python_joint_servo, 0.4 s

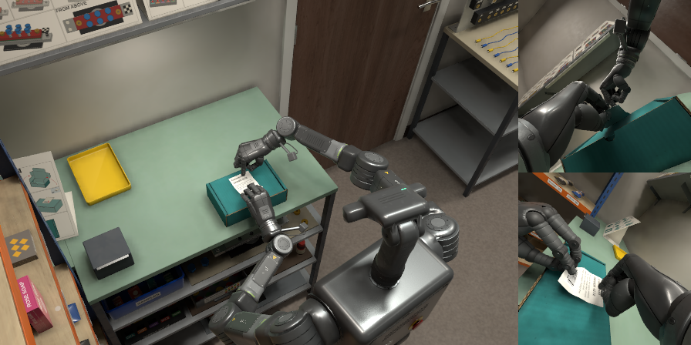R joints 71 16 -66 37 117 -60 -73, 643 -67 960, 9 31 -95, 28 90 33, 0, tips 21 44 80, 17 47 124, 6 43 74, -10 40 66, -22 38 59. L joints 37 11 -73 83 -73 -58 105, 563 -52 962, 91 -16 -38, -37 7 -93, 0, tips 17 -44 123, 21 -53 126, 4 -53 123, -11 -45 119, -27 -50 109. Torso joints 357. Base. Camera -277 552 2360, 50 -37 -78, -58 -81 2
right.servo_j([1.244, 0.287, -1.149, 0.642, 2.042, -1.044, -1.267])
right.gripper.move(0.000)
right.move_thumb(0.021, 0.044, 0.080)
right.move_index(0.017, 0.047, 0.124)
right.move_middle(0.006, 0.043, 0.074)
right.move_ring(-0.010, 0.040, 0.066)
right.move_little(-0.022, 0.038, 0.059)
left.servo_j([0.642, 0.198, -1.274, 1.441, -1.271, -1.015, 1.837])
left.gripper.move(0.000)
left.move_thumb(0.017, -0.044, 0.123)
left.move_index(0.021, -0.053, 0.126)
left.move_middle(0.004, -0.053, 0.123)
left.move_ring(-0.011, -0.045, 0.119)
left.move_little(-0.027, -0.050, 0.109)
torso.move(0.357)
base.move(0.000, 0.000, 0.000)

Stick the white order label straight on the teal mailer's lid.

right.servo_j([1.229, 0.275, -1.138, 0.616, 2.042, -1.043, -1.295])
right.move_index(0.018, 0.047, 0.124)
left.servo_j([0.642, 0.197, -1.275, 1.439, -1.272, -1.015, 1.838])
left.move_thumb(0.019, -0.074, 0.107)
left.move_index(0.018, -0.026, 0.111)
left.move_middle(0.005, -0.040, 0.115)
